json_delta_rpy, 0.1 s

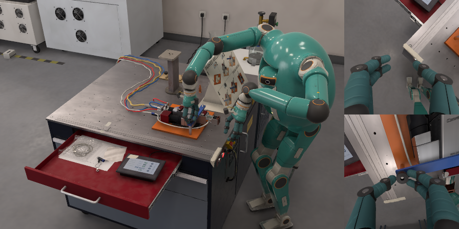R 567 43 909, 0 2 -100, -80 -60 -1, 22, tips 0 -20 145, 12 20 147, -12 17 147. L 456 273 944, 37 1 -93, 0 -100 -1, 47, tips 0 33 146, 12 -32 146, -12 -31 146. Base. Camera 1083 1636 2002, -22 -82 -54, -96 27 -3

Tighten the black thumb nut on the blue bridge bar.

{"right": {"position": {"x": -0.1, "y": -0.4, "z": -0.2}, "rotation": {"roll": 0.0, "pitch": 0.1, "yaw": -1.8}, "grip": 0.03, "thumb": {"thumb_x": 0.0, "thumb_y": 4.6, "thumb_z": -2.0}, "index": {"index_x": 0.0, "index_y": -3.2, "index_z": -1.0}, "middle": {"middle_x": 0.0, "middle_y": -3.8, "middle_z": -0.8}}}
